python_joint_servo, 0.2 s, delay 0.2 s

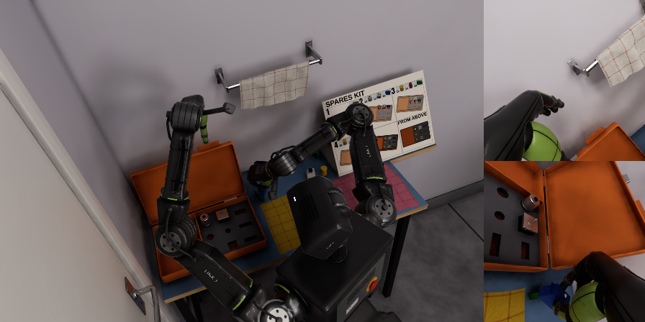R joints 119 43 -98 128 71 -79 55, 434 -120 110, 19 -27 -94, 88 48 5, 7, tips 15 31 124, 16 61 125, 7 45 63, -11 43 55, -22 42 50. L joints 125 13 -51 63 80 -93 22, 482 15 470, 28 -19 -94, -77 54 -34, 96, tips 15 12 123, 21 -106 124, 4 -106 125, -13 -107 122, -28 -104 102. Torso joints 230. Base. Camera -311 444 1152, 60 -40 -69, -67 -73 -15
right.servo_j([2.077, 0.742, -1.714, 2.239, 1.234, -1.370, 0.958])
right.gripper.move(0.007)
right.move_thumb(0.015, 0.031, 0.124)
right.move_index(0.016, 0.061, 0.125)
right.move_middle(0.007, 0.045, 0.063)
right.move_ring(-0.011, 0.043, 0.055)
right.move_little(-0.022, 0.042, 0.050)
left.servo_j([2.187, 0.234, -0.893, 1.098, 1.400, -1.622, 0.382])
left.gripper.move(0.096)
left.move_thumb(0.015, 0.012, 0.123)
left.move_index(0.021, -0.106, 0.124)
left.move_middle(0.004, -0.106, 0.125)
left.move_ring(-0.013, -0.107, 0.122)
left.move_little(-0.028, -0.104, 0.102)
torso.move(0.230)
base.move(0.000, 0.000, 0.000)

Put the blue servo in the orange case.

right.servo_j([2.097, 0.523, -1.732, 2.141, 1.266, -1.550, 1.266])
right.gripper.move(0.000)
right.move_thumb(0.017, 0.045, 0.120)
right.move_index(0.018, 0.049, 0.121)
right.move_ring(-0.010, 0.043, 0.056)
left.servo_j([2.187, 0.234, -0.892, 1.099, 1.401, -1.622, 0.383])
